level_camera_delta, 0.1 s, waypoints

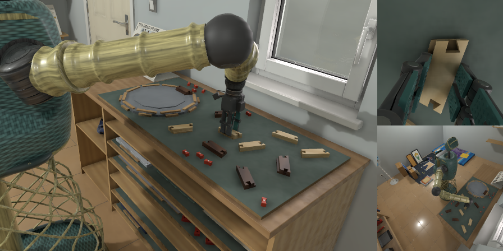R 194 585 1106, 0 100 0, 71 0 71, 33. Base. Camera 625, 2 46 89, 100 -5 0

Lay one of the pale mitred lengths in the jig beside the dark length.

R497475506500500501490 B500500500
